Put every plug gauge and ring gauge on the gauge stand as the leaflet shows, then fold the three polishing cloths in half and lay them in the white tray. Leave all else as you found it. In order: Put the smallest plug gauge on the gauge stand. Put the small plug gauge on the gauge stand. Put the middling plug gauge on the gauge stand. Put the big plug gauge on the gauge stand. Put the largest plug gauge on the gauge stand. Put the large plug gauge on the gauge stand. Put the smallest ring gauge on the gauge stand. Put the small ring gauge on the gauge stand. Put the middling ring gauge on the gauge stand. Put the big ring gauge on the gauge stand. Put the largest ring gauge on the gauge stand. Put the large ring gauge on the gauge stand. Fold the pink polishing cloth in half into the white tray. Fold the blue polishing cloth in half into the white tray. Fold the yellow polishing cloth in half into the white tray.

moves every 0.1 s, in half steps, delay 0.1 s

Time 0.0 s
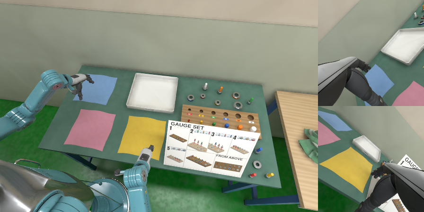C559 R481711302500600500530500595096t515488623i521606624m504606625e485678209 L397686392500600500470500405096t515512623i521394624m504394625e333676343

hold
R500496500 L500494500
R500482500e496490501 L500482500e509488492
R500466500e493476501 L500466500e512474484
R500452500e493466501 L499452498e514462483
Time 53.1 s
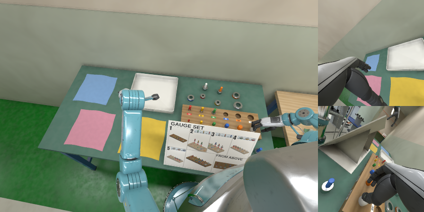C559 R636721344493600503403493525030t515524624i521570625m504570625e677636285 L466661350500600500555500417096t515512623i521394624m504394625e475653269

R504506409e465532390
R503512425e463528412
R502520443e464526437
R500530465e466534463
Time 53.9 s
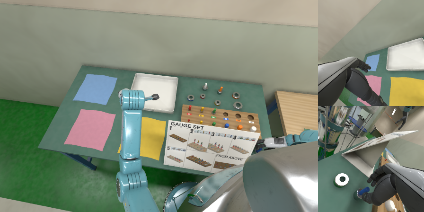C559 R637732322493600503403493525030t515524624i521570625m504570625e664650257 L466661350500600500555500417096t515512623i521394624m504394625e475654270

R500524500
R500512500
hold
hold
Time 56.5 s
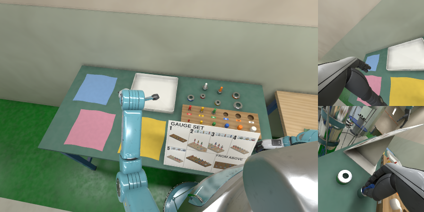C559 R637736322493600503403493525005t516536624i522555625m504557625e663652258 L466661350500600500555500417096t515512623i521394624m504394625e475654270

R500446500e500488480
R500438502t501510497e486500473
R498438510t501512496i499493497e481512482
R497444526500498500500t501514495i499492496m500494497e485520503
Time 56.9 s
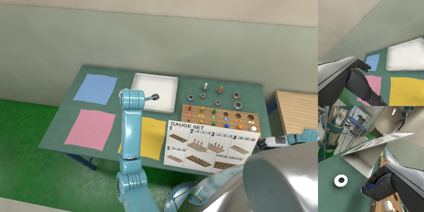C559 R637724323494600503403493525005t516536624i522555625m504557625e661652254 L466661350500600500555500417096t515512623i521394624m504394625e475654270

R495464552500492500500e501526541
R492482578500488500500i499492497
R493494594500488500500
R490498600500488500500
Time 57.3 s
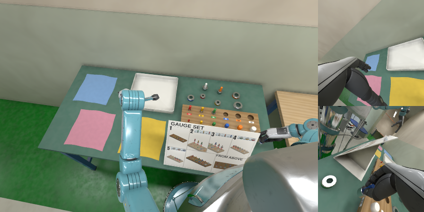C559 R636718335493600502402493519004t516537624i522555625m504557625e663657267 L466661350500600500555500417096t515512623i521394624m504394625e475654270

R485500599500486500500
R479500598500486498500
R467500594500488498500
R456500588500490500500
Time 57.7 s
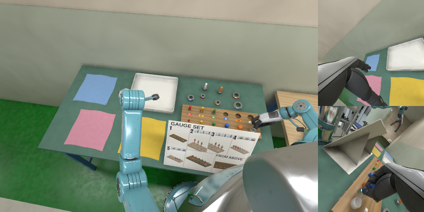C559 R632718356494600501401494509004t516537624i522554625m504557625e664659291 L466661350500600500555500417096t515512623i521394624m504394625e475654270

R444500577502490500500
R431500569502490500500
R422502561
R419506555
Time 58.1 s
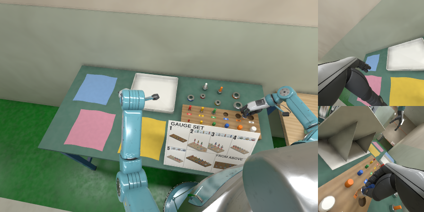C559 R619719372493600501400493502004t516537624i522554625m504557625e657661308 L466661350500600500555500417096t515512623i521394624m504394625e475654270

R430510540502510500500
R443514526502522500500
R459522513500522500500
R475530506500514500500
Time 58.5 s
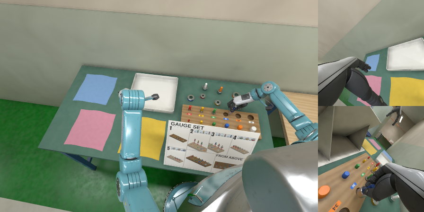C559 R605721380494600501401494511004t516537624i522554625m504557625e650665313 L466661350500600500555500417096t515512623i521394624m504394625e475654270

R487528504502508500500
R496524501
R500512500
hold
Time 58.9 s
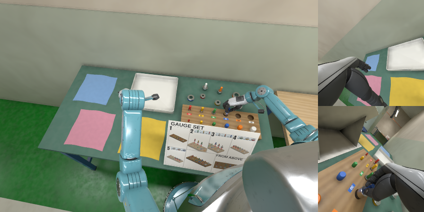C559 R603727381494600502402494516004t516537624i522554625m504557625e647667312 L466661350500600500555500417096t515512623i521394624m504394625e475654270

hold
R502502498500500502500
R503504496501500504500
R503504496
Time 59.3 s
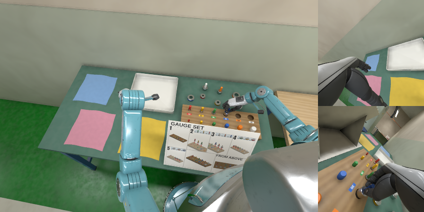C559 R603728381493600502402493516004t516537624i522554625m504557625e647667312 L466661350500600500555500417096t515512623i521394624m504394625e475654270

R500506498
R500508500
R500508500
R500510500
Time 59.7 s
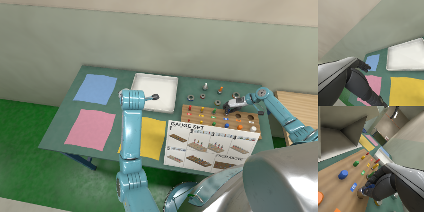C559 R603729380492600503402492516004t516537624i522554625m504557625e647668312 L466661350500600500555500417096t515512623i521394624m504394625e475654270

R500512500
R500512500
R500512500
R500510500
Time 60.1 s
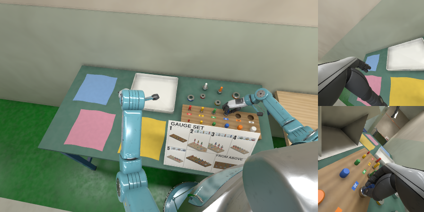C559 R603732380492600503402492516004t516537624i522554625m504557625e645668312 L466661350500600500555500417096t515512623i521394624m504394625e475654270

R500506500t502514495m501493497
hold
hold
hold
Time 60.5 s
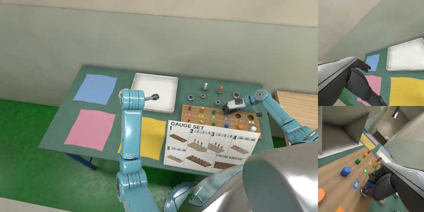C559 R603733380492600503402492516004t516537624i522555625m504557625e645668312 L466661350500600500555500417096t515512623i521394624m504394625e475654270

R500500500t501507498i499496499m500496499
Rt499500500i500499500m499500500
Rt500499500i500501500m500501500
Rt500499500i500501500m500502500
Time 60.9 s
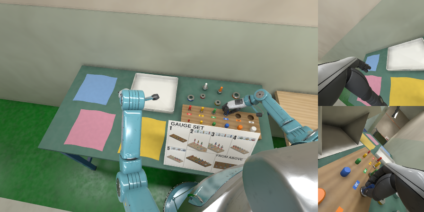C559 R603733380492600503402492516006t516535624i522555625m503558626e645668312 L466661350500600500555500417096t515512623i521394624m504394625e475654270

Rt500498500i500502500m501502500
Rt500497500i500503500m500503500
Rt500491500i500511500m500509500
Rt500491500i500513500m500509500
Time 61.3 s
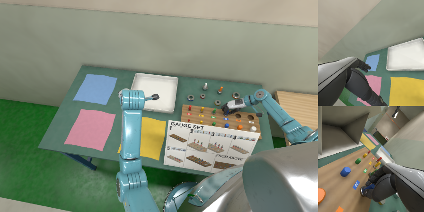C559 R603733380492600503402492516015t516531624i522560625m504562626e645668312 L466661350500600500555500417096t515512623i521394624m504394625e475654270

Ri499509500
hold
hold
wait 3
R500484500
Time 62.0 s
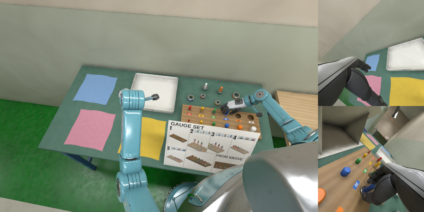C559 R603733380492600503402492516029t515525624i521569625m504569626e645668312 L466661350500600500555500417096t515512623i521394624m504394625e475654270

R500466500
R501456504500502500500
R505454509500504500500
R506464511498514498500
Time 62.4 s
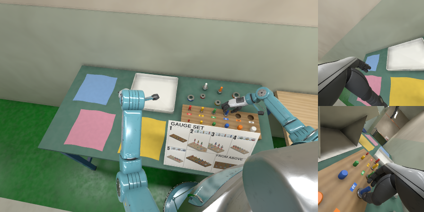C559 R603726381492600503402492517029t515525624i521569625m504569626e648666312 L466661350500600500555500417096t515512623i521394624m504394625e475654270

R504478513498524498500
R505486515498532498500
R507490517496534497500
R508490522496534497500
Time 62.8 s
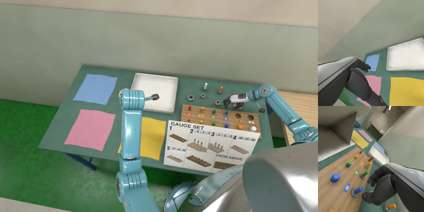C559 R605721384495600503407494535029t515525624i521569625m504569626e650666309 L466661350500600500555500417096t515512623i521394624m504394625e475654270

R508490522497534495500
R507490519499532496500
R507492519498530498500
R507494517498526498500
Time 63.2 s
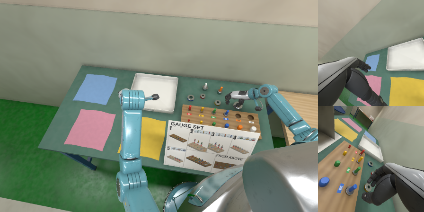C559 R607719388498600502418497557029t515525624i521569625m504569626e650667309 L466661350500600500555500417096t515512623i521394624m504394625e475654270

R506494513498522498500
R505496509498516498500
R503496507500510498500
R501498504500506500500
